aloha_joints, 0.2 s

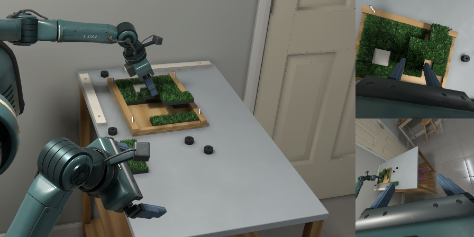R joints -14 53 59 140 -84 89 29, 332 -337 368, 70 40 -59, 18 -90 -40, 110. L joints 53 54 -55 65 -113 60 7, 598 463 86, 42 1 -91, 1 -100 0, 47. Torso joints 467. Base. Camera 85 -1105 1001, 31 79 -53, 94 -32 7
[0.919, 0.939, -0.952, 1.126, -1.979, 1.046, 0.114, 0.43, -0.247, 0.925, 1.037, 2.448, -1.470, 1.555, 0.499, 1.00, 0.467, 0.000, 0.000, 0.000]

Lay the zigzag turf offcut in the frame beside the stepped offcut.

[0.916, 0.940, -0.950, 1.126, -1.975, 1.042, 0.110, 0.34, -0.247, 0.925, 1.037, 2.448, -1.470, 1.555, 0.499, 1.00, 0.467, 0.000, 0.000, 0.000]
